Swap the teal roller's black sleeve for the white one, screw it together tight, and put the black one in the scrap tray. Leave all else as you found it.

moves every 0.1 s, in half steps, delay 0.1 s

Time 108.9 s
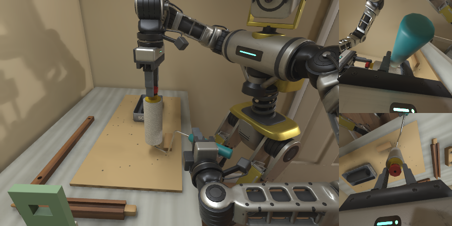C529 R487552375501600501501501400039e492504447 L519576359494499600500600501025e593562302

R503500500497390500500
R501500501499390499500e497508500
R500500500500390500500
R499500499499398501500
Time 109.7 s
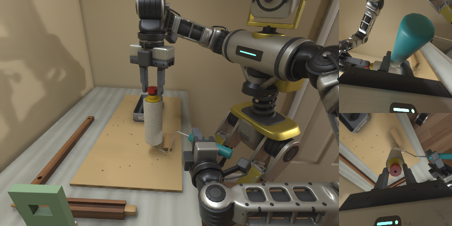C529 R488552375501600500591499458039e490507446 L519576359494499600500600501025e593562302

hold
R500500500
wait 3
R500500500500546500500
R500500500500594500500
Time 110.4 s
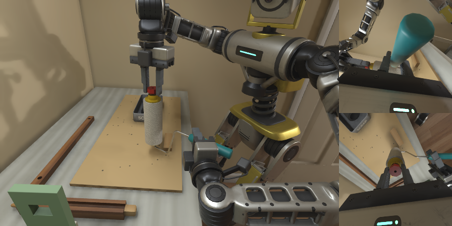C529 R488552375501600500589499454031e491507446 L519576359494499600500600501025e593562302

R500500500501610499500
R500500500503610500500e506484500
R500500500501610501500
R501500501501610501500
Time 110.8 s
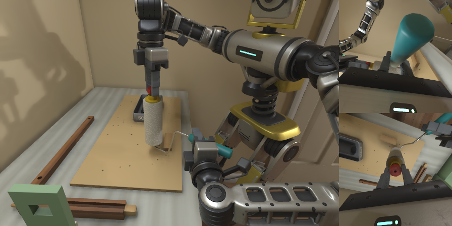C529 R488552375502600501526500404031e491504447 L519576359494499600500600501025e593562302

R500500500501610501500
R500500500503610500500e508480500
R500500500503610500500
R500500500501610501500
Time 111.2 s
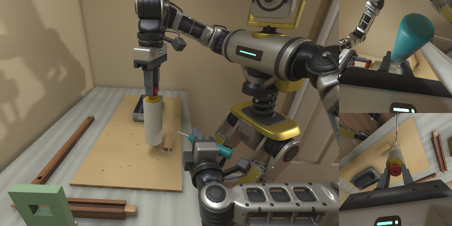C529 R488552375502600500446501416031e493500447 L519576359494499600500600501025e593562302

R500502500501610501500
R500500500501610501500
R501500499503610500500
R500500500503610500500e513478496
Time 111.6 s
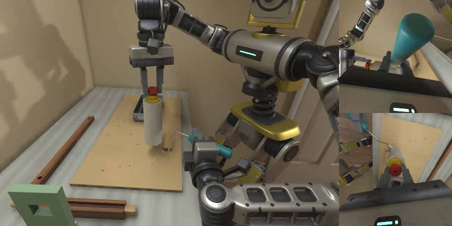C529 R488552375502600500401501483031e494497447 L519576359494499600500600501025e593562302

R500500500503610500500
R501500501501610501500
R500500500501612501500
R500500500503612500500
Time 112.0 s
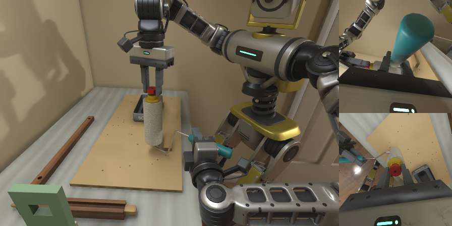C529 R488552375501600500422501562031e497493447 L519576359494499600500600501025e593562302

R500500500503610500500e517476492
R500500500503610500500
R500500500503610500500
R500500500503610500500
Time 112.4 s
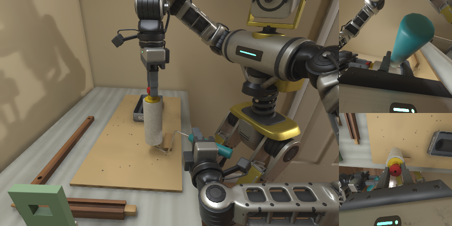C529 R488552375501600500494500600031e500488445 L519576359494499600501600501025e593562302

R500500500503610500500
R500500500503610500500
R501500501503610500500e526474489
R501500501501602501510
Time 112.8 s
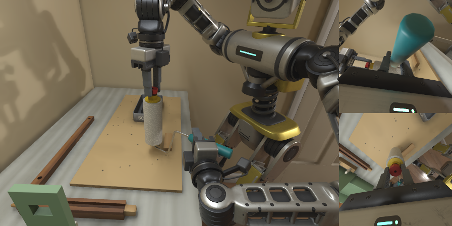C529 R488553375502600500570499571031e505483444 L519576359494499600501600501025e593562302

R500500500501564501508
hold
hold
R501500501500492500500
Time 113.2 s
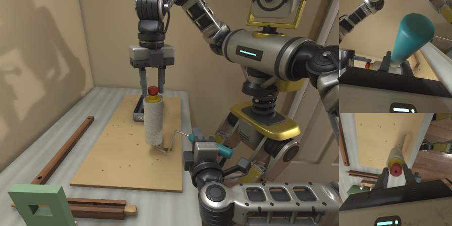C529 R488553375501600500592499539039e507481442 L519576359494499600500600501025e593562302

R501500501499454499500
R500500500499412499500
R499500501500394500500
R500500500500390500500
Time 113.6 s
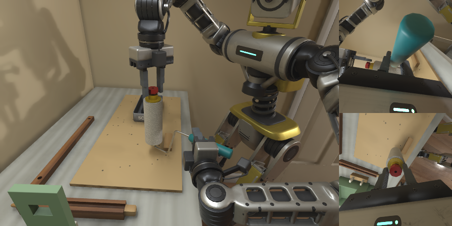C529 R488553375501600500566499575039e503485444 L519576359494499600500600501025e593562302

R500500500499390499500
R500500500497390500500
R500500500497390500500
R500500500499390499500e489518503
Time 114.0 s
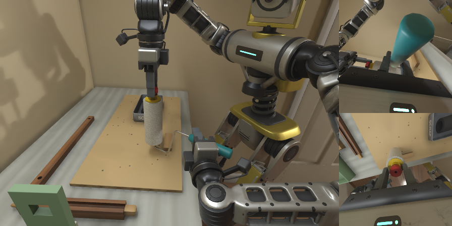C529 R488553375501600500488500599039e499490446 L519576359494499600500600501025e593562302

R500500500499390499500
R500500500499390501500
R500500500497390500500
R500500500499390499500
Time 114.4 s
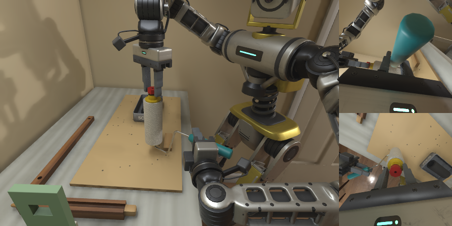C529 R488553375501600500418501558039e496494447 L519576359494499600500600501025e593562302

R500500500499390499500
R500500500497390500500
R500500500497390500500e493512501
R503500500499390501500
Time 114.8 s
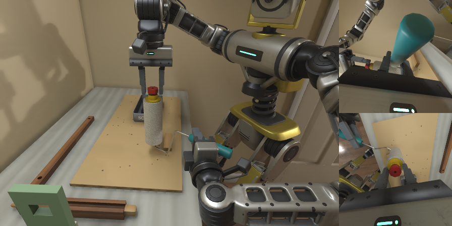C529 R488553375502600500402502478039e494499447 L519576359494499600500600501025e593562302

R501500499499390501500
R500500500499390499500
R499500501499390499500
R499500501500390500500
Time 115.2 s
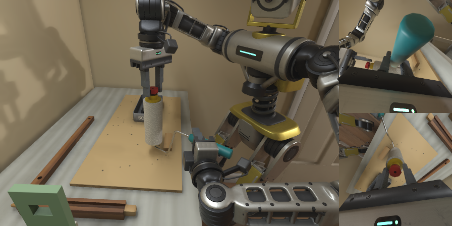C529 R488552375502600500451501413039e492503447 L519576359494499600500600501025e593562302

R500500500500390500500
R501500499499390499500e499508501
R500500500497390500500
R500500500497390500500
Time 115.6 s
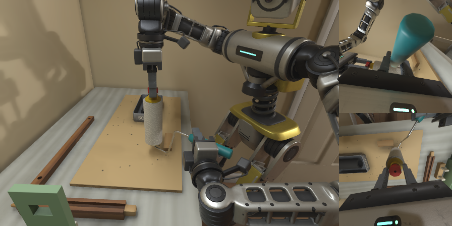C529 R488553375502600500532500405039e491505447 L519576359494499600500600501025e593562302

R501500501500390500500
R500500500500398500500
R500500500500436500500
R500500500500478500500
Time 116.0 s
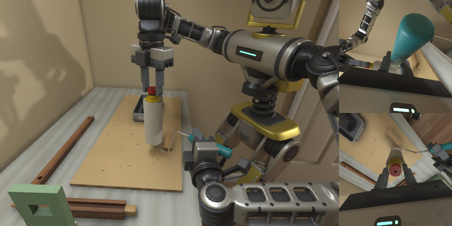C529 R488553375501600501589499454039e490508446 L519576359494499600500600501025e593562302

hold
R500500500500500500461
R500500500
hold
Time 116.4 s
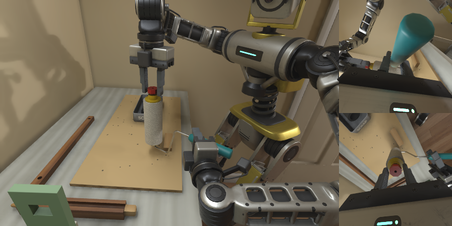C529 R488553375501600501591499458031e490508446 L519576359494499600500600501025e593562302

hold
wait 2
R500500500500546500500
R500500500500594500500
R500500500501610501500e504482504
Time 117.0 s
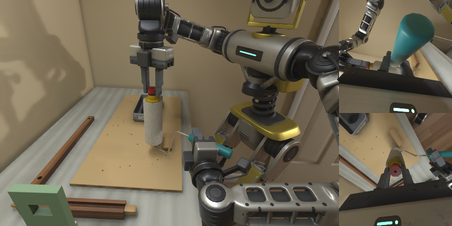C529 R488553375502600501578499437030e491507446 L519576359494499600500600501025e593562302

R500500500501610501500
R500500500501610501500
R500500500501610501500
R500500500501610501500
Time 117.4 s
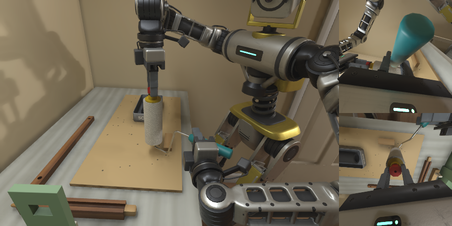C529 R488553375502600500506500400030e491504447 L519576359494499600500600501025e593562302

R500500500501610501500
R500500500503610500500e508480500
R500500500503610500500
R500500500501610501500
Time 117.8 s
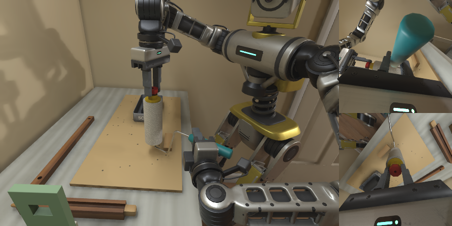C529 R488553375502600500430501429030e493500447 L519575359494499600500600501025e593562302

R501500501501610501500
R500500500503610500500
R500500500503610500500e513478496
R500500500501610501500
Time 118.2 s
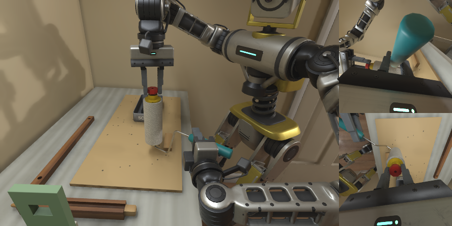C529 R488553375502600501400501504030e495496447 L519576359494499600500600501025e593562302

R501500499501610501500
R500500500501610501500
R500500500503612500500
R500500500503612500500e517476497
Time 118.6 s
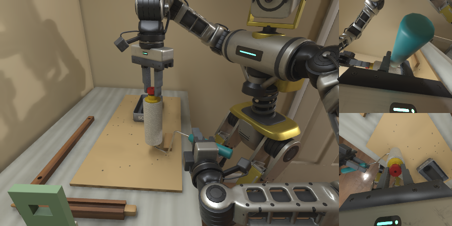C529 R488553375501600500436501577030e497492446 L519576359494499600500600501025e593562302

R500500500501610501500
R500500500501610501500
R500500500501610501500
R500500500503610500500
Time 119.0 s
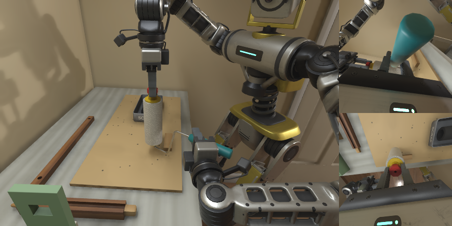C529 R488553375502600500515500599030e501487445 L519576359494499600500600501025e593562302

R500500500503610500500
R500500500503610500500e526474489
R500500500501602501510
R500500500501564501509
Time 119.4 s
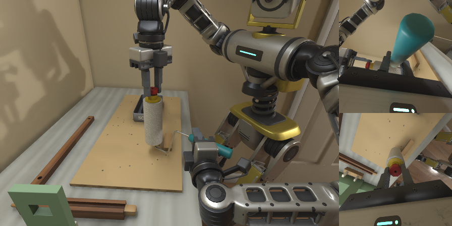C529 R488553375502600500583499556030e506482443 L519576359494499600500600501025e593562302

hold
hold
R501498501500492500500
R501500501500454500500
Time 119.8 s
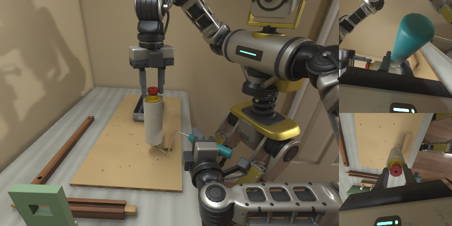C529 R488553375501600500592499540039e506482443 L519576359494499600500600501025e593562302

R500500500500412500500
R500500500499394499500
R500500500497390500500
R500500500497390500500
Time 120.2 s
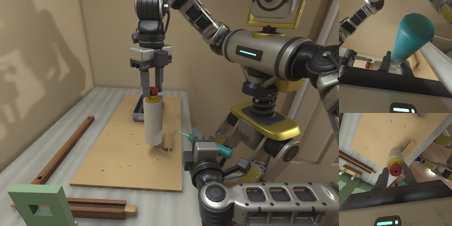C529 R488553375502600500549499587039e501487445 L519576359494499600500600501025e593562302

R500500500500390500500
R500500500500390500500
R500500500497390500500
R499500501497390500500e489516506
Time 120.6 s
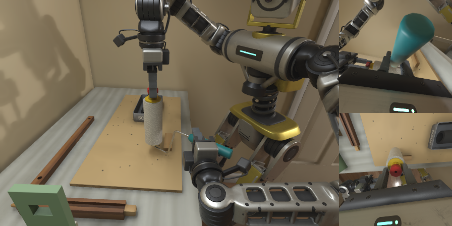C529 R488553375501600501468500595039e497492446 L519576359494499600500600501025e593562302

R500500500499390499500
R500500500500390500500
R500500500499390501500
R501500501497390500500
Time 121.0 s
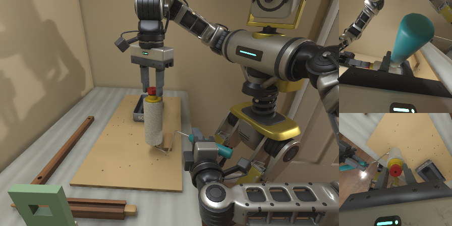C529 R488553375501600501408501539039e495496447 L519576359494499600500600501025e593562302

R500500500499390499500
R500500500499390499500
R501500499499390499500e494514500
R500500500500390500500
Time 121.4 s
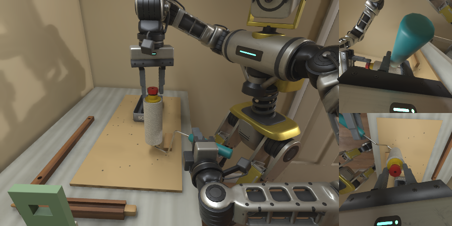C529 R488553375502600500409502458039e493500447 L519576359494499600500600501025e593562302

R500500500499390501500
R500500500497390500500
R500500500499390499500
R500500500499390499500e497510500
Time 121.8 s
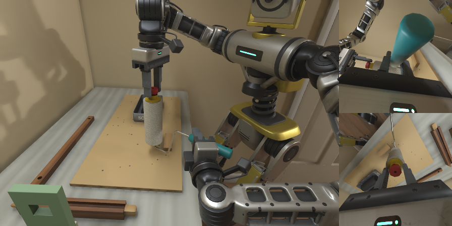C529 R488553375501600500470500405039e491504447 L519576359494499600500600501025e593562302

R500500500499390499500
R500500500499390501500
R500500500499390501500
R501500501499390499500
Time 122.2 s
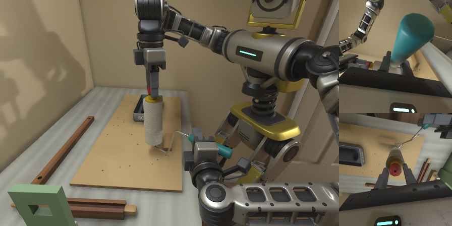C529 R488553375501600500551500414039e491507447 L519576359494499600500600501025e593562302

R500500500499398499500
R500502500500436500500
R500500500
R500498500500496500500
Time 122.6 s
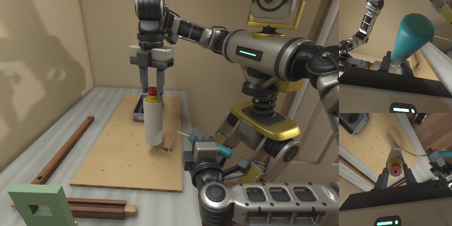C529 R488553375502600501591499458039e490508446 L519576359494499600500600501025e593562302

R500500500500500500461
hold
R500500500
hold
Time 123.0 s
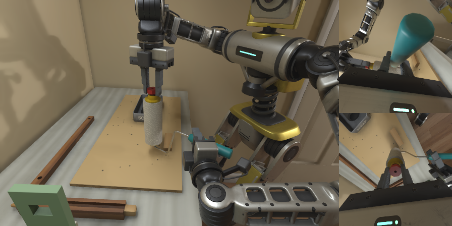C529 R488553375502600501591499458029e490508446 L519576359494499600500600501025e593562302

hold
hold
R500500500500546500500
R500500500501590501500e504484501
R500500500501606501500
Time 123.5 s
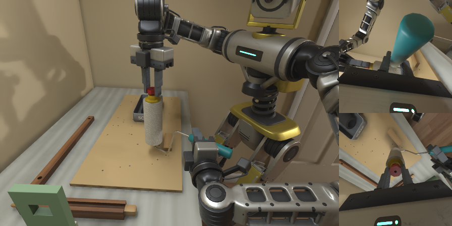C529 R488553375502600500572499430029e491507446 L519576359494499600500600501025e593562302

R500500500501606501500
R500500500501606501500
R500500500501608501500
R500500500501608501500
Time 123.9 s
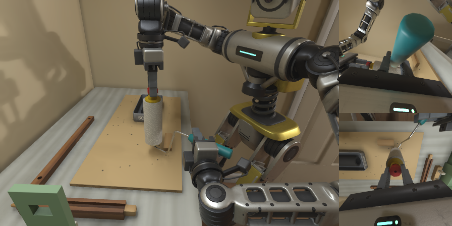C529 R488553375502600500499500400029e491505447 L519576359494499600500600501025e593562302

R500500500503608500500e507480501
R500500500503608500500
R501502501501608501500
R501502501501606501500
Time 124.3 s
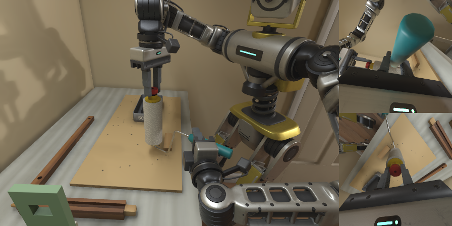C529 R488553375501600500426501433029e492501447 L519576359494499600500600501025e593562303

R500500500503608500500
R500500500503608500500
R500500500503608500500e513478496
R500500500503608500500
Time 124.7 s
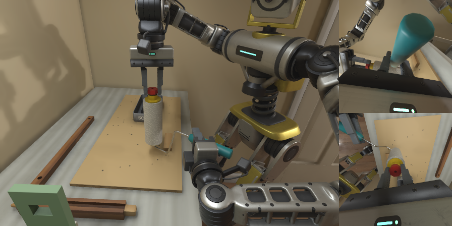C529 R488553375501600500400501508029e494497447 L519576359494499600500600501025e593562302

R500500500503606500500
R500500500503606500500
R501500501503608500500
R501500501503608500500
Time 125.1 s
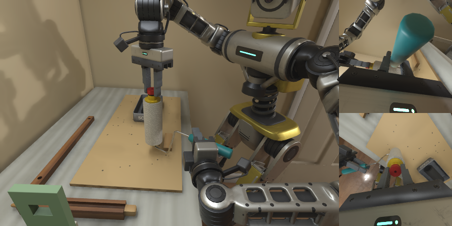C529 R488553375501600500437501578029e497493447 L519576359494499600501600501025e593562302

R500500500503604500500e516478493
R500500500501590499500
R500500500500576500500
R500500500500568500500
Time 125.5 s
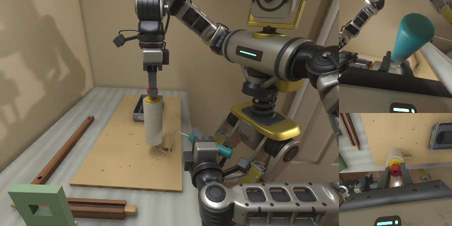C529 R488553375501600500501500600029e499489446 L519576359494499600500600501025e593562302

R500498500501562499500
R500498500500540500500
hold
R499500499500504500500
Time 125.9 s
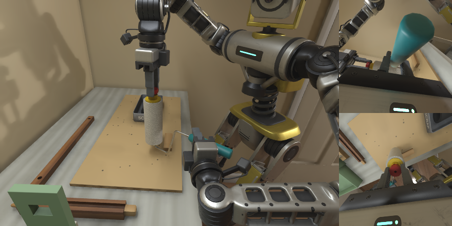C529 R488553375501600500529499596029e500488445 L519575359495499600500600501025e593562302

L500500500500498503500
hold
R500500500500504500526
hold
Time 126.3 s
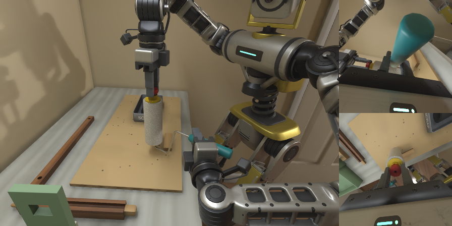C529 R488553375501600500529499596040e501488445 L519576359494499600500600501025e593562302

hold
hold
hold
R501492501
R500480500
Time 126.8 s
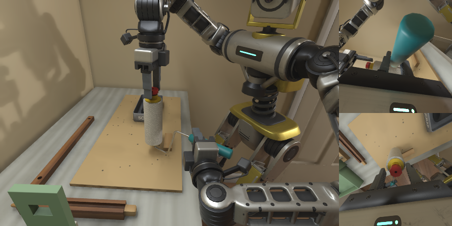C529 R488552375501600501530499595055e501488445 L519576359494500600500600500025e593562302

R500464500
R500456500
R500460500
R500474500
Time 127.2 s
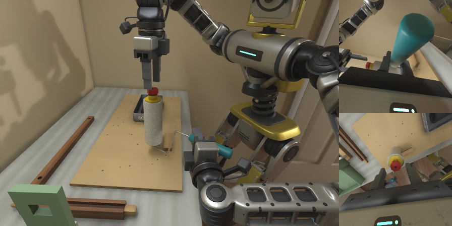C529 R488544375501600500530499595055e502485445 L519576359494500600500600500025e593562302

R500488500
hold
hold
R500498511 L496500504499498501500
